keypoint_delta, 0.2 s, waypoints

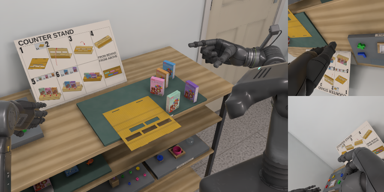R 182 364 689, -86 0 -51, -51 -11 85, 72, tips 15 -12 123, 16 105 124, 7 43 75, -10 40 66, -21 39 60. L -371 435 521, -68 11 73, -51 -78 -36, 28, tips 55 -104 75, 26 -141 101, 4 -153 102, -18 -145 97, -39 -121 88. Base. Camera 697, 0 60 80, 100 0 0

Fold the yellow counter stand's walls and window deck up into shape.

R500499500498499503503500495t500500500i500500500m500500500r499499500l500500500 L512527549500590481517558483i500497496m500500500r500500500l500498497 B500500500
